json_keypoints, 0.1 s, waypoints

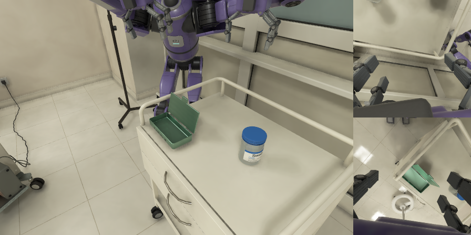R 537 6 1059, -13 16 -98, 22 97 13, 128. L 513 345 1032, -1 0 -100, -36 -93 1, 128. Camera 1271 258 1259, -79 -18 -59, -20 98 -4
{"right": {"points": [552.5, -13.5, 1176.6, 521.0, -65.2, 1049.3, 553.9, 77.7, 1069.1]}, "left": {"points": [513.9, 345.7, 1151.6, 486.4, 276.3, 1032.1, 539.6, 414.4, 1031.2]}}

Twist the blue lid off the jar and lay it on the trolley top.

{"right": {"points": [543.7, 18.7, 1145.3, 480.2, -7.4, 1022.1, 548.0, 121.4, 1048.8]}, "left": {"points": [553.0, 351.7, 1135.3, 507.1, 294.0, 1015.2, 599.5, 409.6, 1015.5]}}
